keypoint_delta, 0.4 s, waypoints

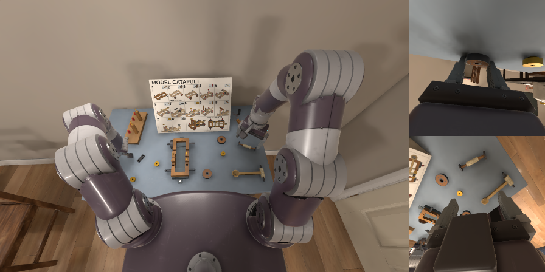R 202 633 384, -1 100 -1, 82 0 -57, 94. L -526 787 341, -71 70 -3, 4 0 -100, 49. Base. Head 0 57. Camera 805, 0 84 54, 100 0 0

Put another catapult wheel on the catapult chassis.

R500500500 L503482492500500510501500491
